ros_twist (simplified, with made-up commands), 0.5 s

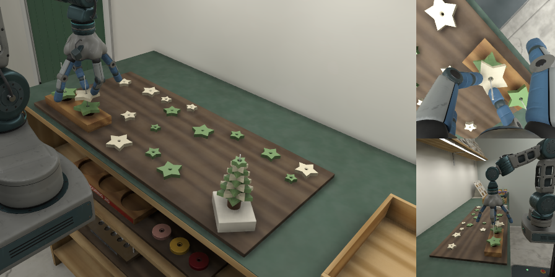R 359 211 118, 0 0 -100, 0 100 0, 22, tips 0 -20 157, 97 0 156, 0 21 158, -98 0 156. Base. Camera -202 -710 639, 64 54 -54, 67 -74 6

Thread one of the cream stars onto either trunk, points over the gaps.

twist: {linear: {x: 0.001, y: 0.000, z: -0.049}, angular: {x: 0.00, y: 0.00, z: 0.00}}
gripper: {position: 0.007}
thumb: {thumb_x: 0.000, thumb_y: 0.000, thumb_z: 0.000}
index: {index_x: 0.000, index_y: 0.000, index_z: 0.000}
middle: {middle_x: 0.000, middle_y: 0.000, middle_z: 0.000}
ring: {ring_x: 0.000, ring_y: 0.000, ring_z: 0.000}
cmd_vel: {linear: {x: 0.000, y: 0.000}, angular: {z: 0.000}}
